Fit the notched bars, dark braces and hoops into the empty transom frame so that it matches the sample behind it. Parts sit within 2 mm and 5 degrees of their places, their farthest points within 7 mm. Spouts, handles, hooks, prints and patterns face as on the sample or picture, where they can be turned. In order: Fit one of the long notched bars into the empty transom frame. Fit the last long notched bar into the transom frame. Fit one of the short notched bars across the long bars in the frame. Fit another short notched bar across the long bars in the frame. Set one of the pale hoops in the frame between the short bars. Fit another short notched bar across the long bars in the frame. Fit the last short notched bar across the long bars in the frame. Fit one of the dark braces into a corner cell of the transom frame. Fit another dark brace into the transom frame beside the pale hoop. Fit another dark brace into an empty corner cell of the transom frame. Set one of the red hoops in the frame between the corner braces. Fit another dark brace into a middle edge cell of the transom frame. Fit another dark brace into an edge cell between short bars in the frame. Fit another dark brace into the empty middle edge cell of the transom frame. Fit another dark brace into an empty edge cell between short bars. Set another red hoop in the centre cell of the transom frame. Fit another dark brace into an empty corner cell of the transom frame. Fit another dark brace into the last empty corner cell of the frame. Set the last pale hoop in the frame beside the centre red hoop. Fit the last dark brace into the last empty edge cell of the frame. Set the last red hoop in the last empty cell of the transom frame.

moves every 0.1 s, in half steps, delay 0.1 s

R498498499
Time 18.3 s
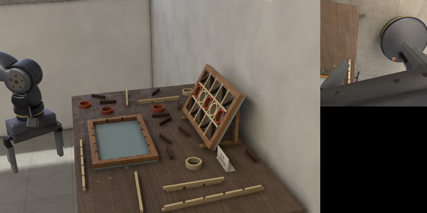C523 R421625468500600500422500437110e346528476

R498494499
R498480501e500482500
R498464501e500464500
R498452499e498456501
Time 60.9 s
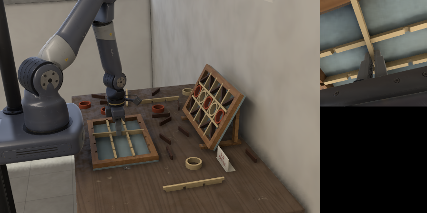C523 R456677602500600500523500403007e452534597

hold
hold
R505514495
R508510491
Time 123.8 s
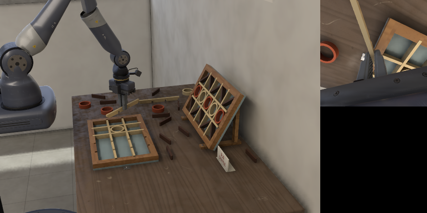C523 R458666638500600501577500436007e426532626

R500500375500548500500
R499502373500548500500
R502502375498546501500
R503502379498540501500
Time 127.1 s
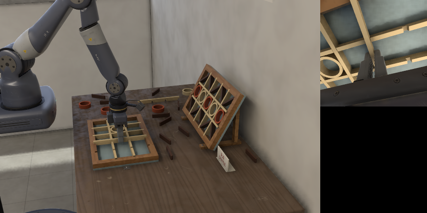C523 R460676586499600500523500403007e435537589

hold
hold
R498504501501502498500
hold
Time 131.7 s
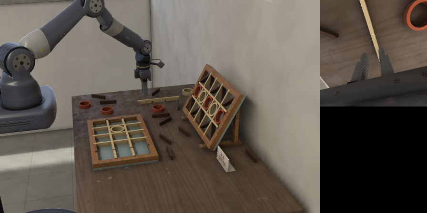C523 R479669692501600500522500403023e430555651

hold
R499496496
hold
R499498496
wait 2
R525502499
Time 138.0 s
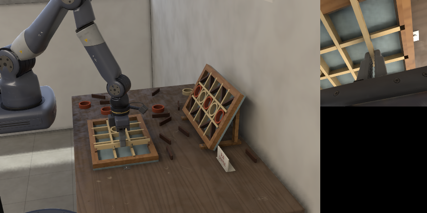C523 R463671570500600500523500403007e432535579

R500508500
R500504500
hold
hold
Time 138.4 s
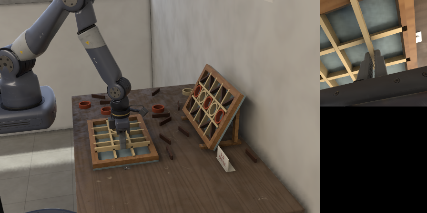C523 R463673570500600500523500403007e433537579

R500508500
R500514500
R498516501
R498516501500498500500
R498512501
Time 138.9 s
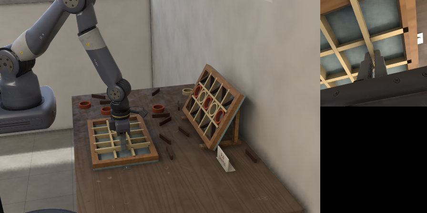C523 R463675570500600500523500403007e434538578

R498510501500496500500
hold
hold
hold
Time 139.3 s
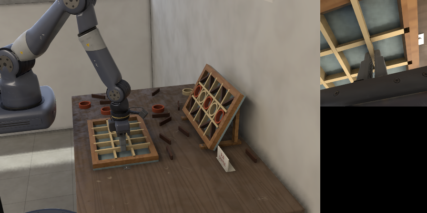C523 R463676570501600500524500403007e435539578

R498514501499496502500
R498518501
R498520501501500502500
R498514501500502500500
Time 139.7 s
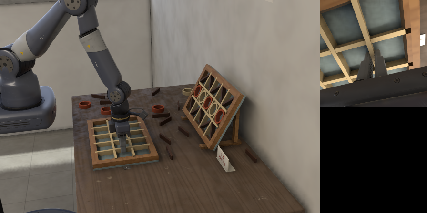C523 R463677570500600499524499403007e435540578

R498512501501502498500
hold
hold
R498504501500500500513
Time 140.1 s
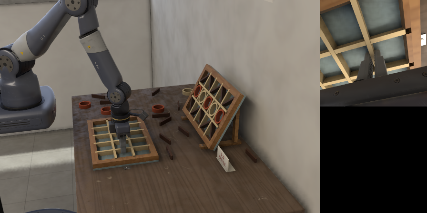C523 R463678570500600500523500403007e436540578

R498500501
hold
hold
hold
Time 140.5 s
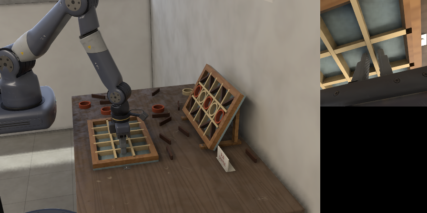C523 R463678570500600500523500403020e436540578

R500498500
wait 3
R498482501500500500503
R500464506
R510456528
R524458556500502500500
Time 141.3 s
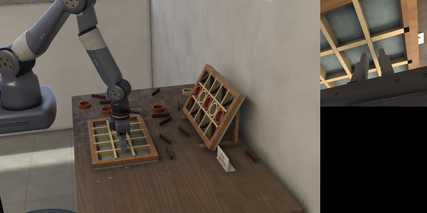C523 R463674570500600500523500403023e434537579

R537470581
R545482601500504500500
R548490611
R548494611500504500500
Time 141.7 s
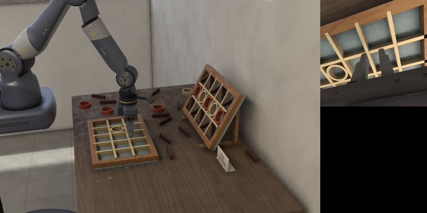C523 R471667587500600499521499402023e433534591

R550496611501504498500
R550498611501504498500
R548500609502504499500
R548500609502504499500
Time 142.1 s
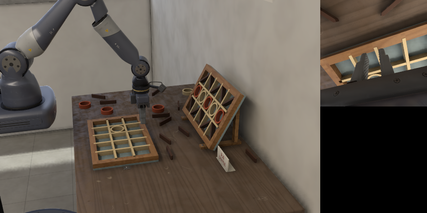C523 R482666612500600499518499402023e436537607

R548502611502504499500
R547504607500504500500
R541508594
R531508574501502498500
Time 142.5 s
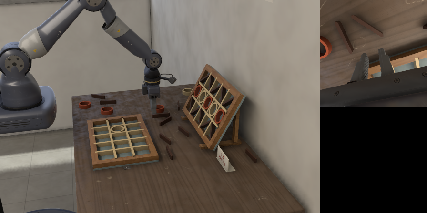C523 R492667637500600499515499401023e439545620

R523510552
R516510533
R506506515
hold
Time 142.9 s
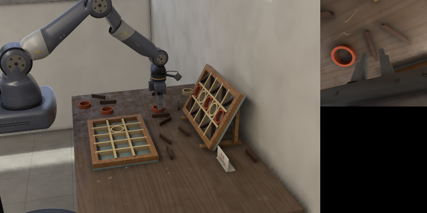C523 R497669649501600499514499401023e441552627

hold
hold
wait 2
R499498496
hold
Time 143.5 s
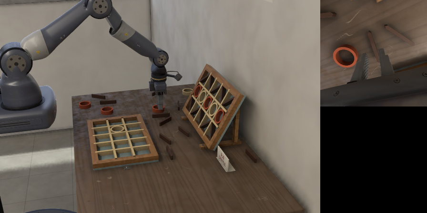C523 R498669650501600500514500401023e441552628

hold
hold
R499516496501498502500
R501532496
R501538498500498500500
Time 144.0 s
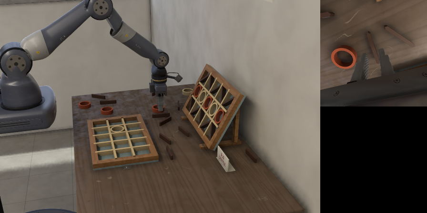C523 R498672649500600500515500401023e442553628

R500532500
R499524498
R499514498
R499506498
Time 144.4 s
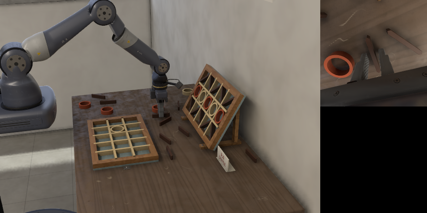C523 R498679649500600500516500401023e444559628

hold
hold
R498498499
R498498499500500500477
hold
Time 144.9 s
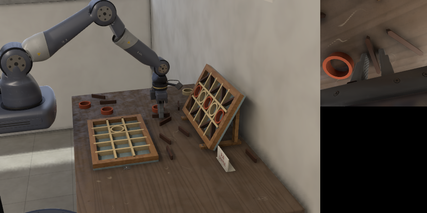C523 R498679649500600500516500401023e445559628

hold
hold
hold
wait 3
R499482498
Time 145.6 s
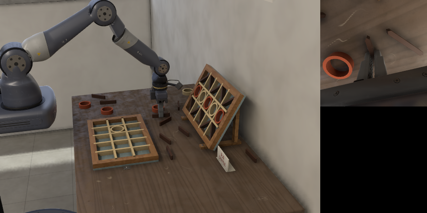C523 R498679649500600500516500401007e445559628

R495466497500502500500
R475456484500510500500
R450456471500520500500
R432464459500536500500
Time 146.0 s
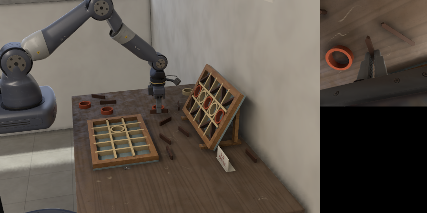C523 R495672647500600500510500401007e442554627

R425480455500550500500
R425492455500556500500
R423496455500556500500
R430502458500548500500
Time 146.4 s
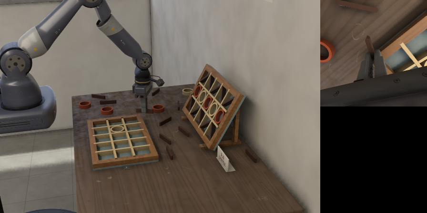C523 R479669638501600500473500404007e435541623

R437506462500540500500
R454508471500528500500
R470508482500516500500
R485504492500508500500
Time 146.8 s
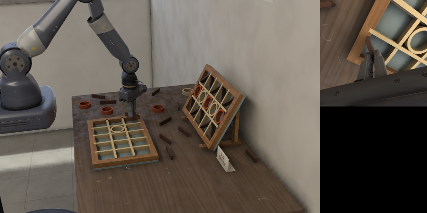C523 R467670630501600500449500414007e432536619

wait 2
R499500498
R499500498
hold
R500500500
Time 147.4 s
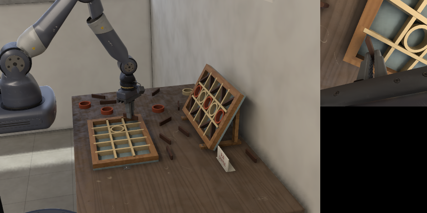C523 R466671630501600500447500415007e432536619

hold
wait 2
R499504498
R499510496502500499500
R499512496
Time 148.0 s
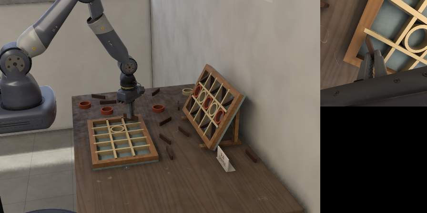C523 R466671630501600500447500415007e433536619

R498508499
R498504501
hold
hold
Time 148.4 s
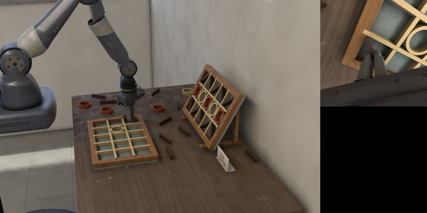C523 R466673630501600500447501415007e434538619

hold
R499504498500502500500
R499508498500504500500
R499514498500508500500
R499518498500510500500
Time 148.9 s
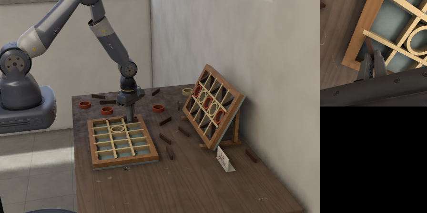C523 R466674630501600500446501416007e434538619

R499522496
R497524497
R497522497
R498516499
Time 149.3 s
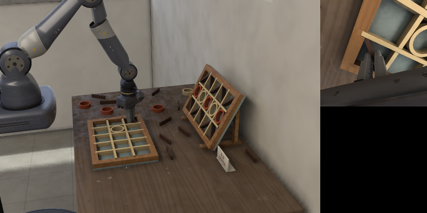C523 R466677630501600500443501418007e436541620

R499516498500500500500
R499516496500496500500
R499514496500500500500
R499512496500506500500
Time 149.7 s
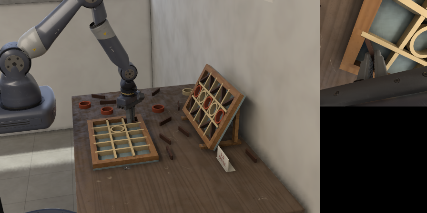C523 R466677630501600501445501417007e436541620

R498510499
R498510499500506500500
hold
hold
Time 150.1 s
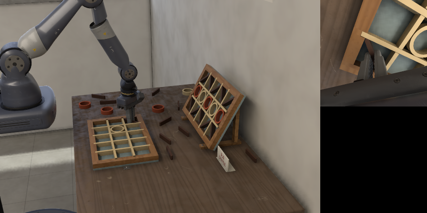C523 R466677630501600501443501418007e436541620

R499506496501504502513
R499502496
R499500498
hold
hold
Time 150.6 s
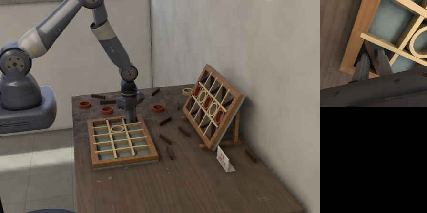C523 R466678629500600501442501418020e437541620

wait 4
R498498499
hold
R498498501
hold
hold
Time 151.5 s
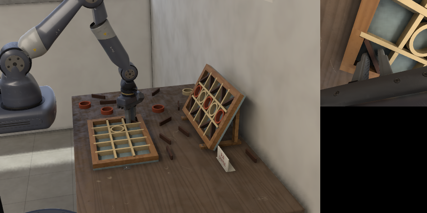C523 R466677630500600501442501419020e436541620

hold
R499484498499500498503
R496466501
R483458521500498500500
R471458546
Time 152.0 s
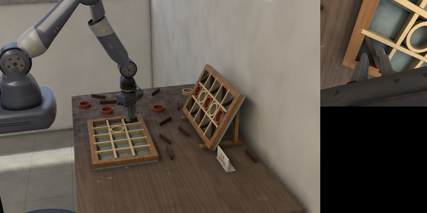C523 R466673631501600500442501418023e434538619

R458468572500496500500
R448482588500494500500
R446490594500492500500
R442492597501490502500
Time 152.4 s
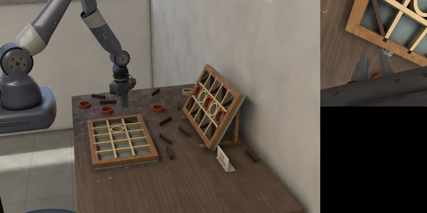C523 R456667647501600500445500416023e425533628

R442494597501490502500
R442496597502490499500
R444498595502492499500
R446500594500492500500
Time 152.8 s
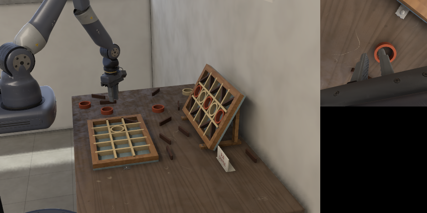C523 R443666668501600500452500413023e416532641

R444502595500490500500
R444502595502490501500
R444502595502490501500
R445504592500492500500
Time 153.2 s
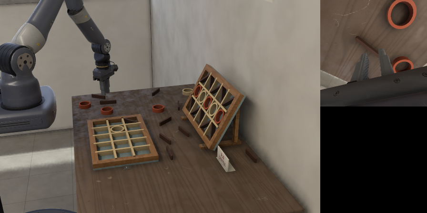C523 R430667690501600500458500409023e407535653

R452506580500494500500
R461508567502494501500
R474508547
R484510525
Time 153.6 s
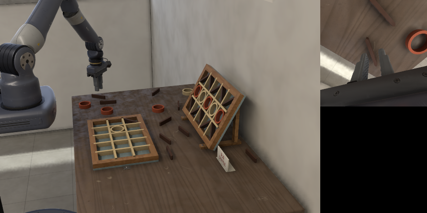C523 R421668707500600500462500407023e400540663

R491506511
R497502503
hold
hold
hold
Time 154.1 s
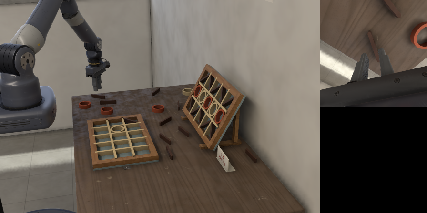C523 R419670709500600500462500407023e398542665

hold
R501498498
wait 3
R498516494500498500500
R500532494
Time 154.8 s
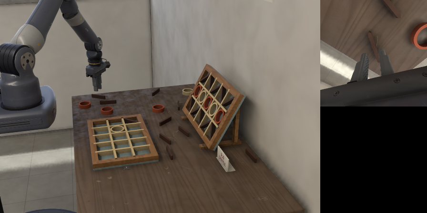C523 R419670709500600501462501407023e399542665

R500538494498498501500
R499532498
R499524498
R499516498
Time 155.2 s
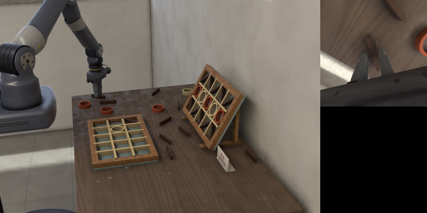C523 R419678709500600499464499407023e400547668

hold
R499500498
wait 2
R499498498500500500477
hold
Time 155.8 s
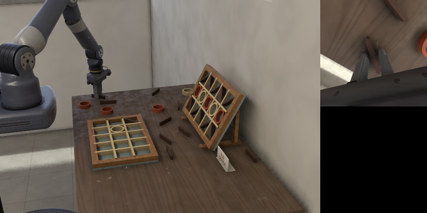C523 R419679709500600500464499407023e401549669

hold
hold
hold
hold
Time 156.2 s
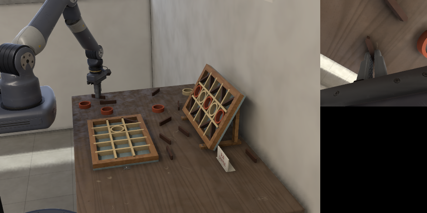C523 R419679709500600499464499407007e401549669

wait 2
R499482498
R500464494
R505456465
R511462430500502500500
R516472402500504500500
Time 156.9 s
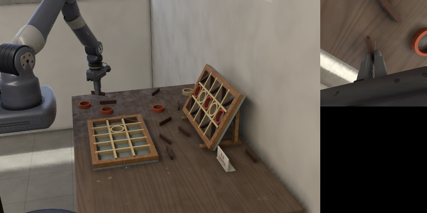C523 R420673706500600500464500407007e400543665

R519482382500506500500
R519490376500506500500
R520492372500506500500
R520494374500508500500
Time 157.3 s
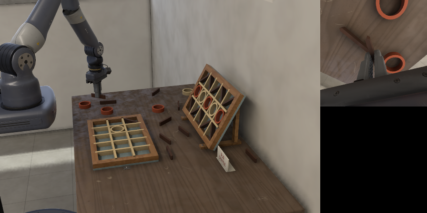C523 R424669682500600500460500408007e405534653

R520496374499508498500
R519498376498508499500
R519498376498508501500
R521498376500506500500
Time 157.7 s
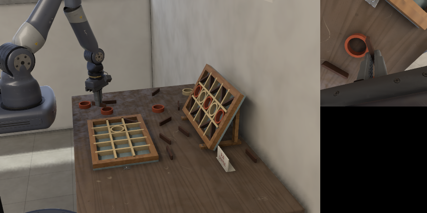C523 R429668655500600501455501411007e413529640

R521500378499506498500
R521502376498506499500
R521502376498506501500
R519504391500506500500
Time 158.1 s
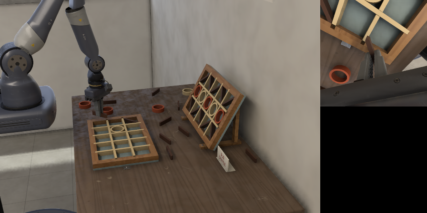C523 R434668628500600501450501413007e422527622

R516506410
R511508437498502499500
R507510459
R503506481
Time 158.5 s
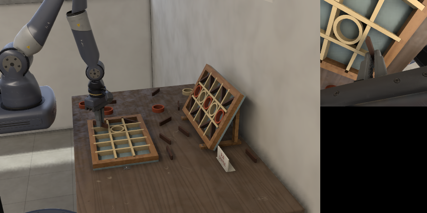C523 R437670608500600501448501415007e427528606

hold
hold
hold
hold
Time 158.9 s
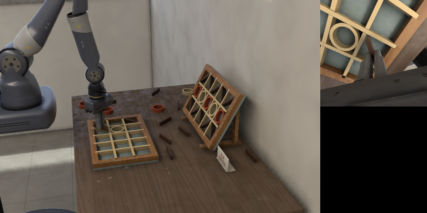C523 R438671606501600500447500415007e428528605

hold
R500500500
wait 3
R500506500
R500514500
R498514501
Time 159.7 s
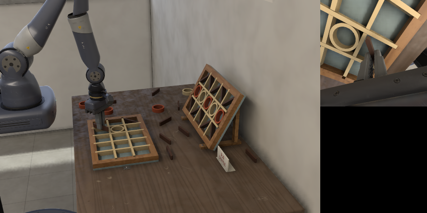C523 R438672606501600500447500415007e428529605

R498508501
R499504498
hold
hold
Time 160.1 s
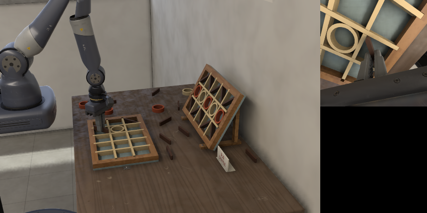C523 R438674606501600500447500415007e431531605

hold
R500504500500504500500
R500508500500508500500
R500514500500510500500
R499518498500510500500
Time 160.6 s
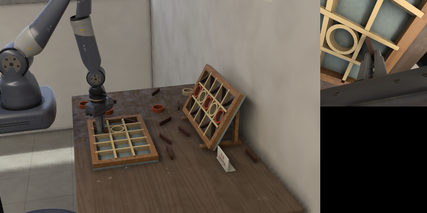C523 R438674606500600500445500416007e431532605

R499522498500508500500
R498524499500506500500
R500522500
R500518500
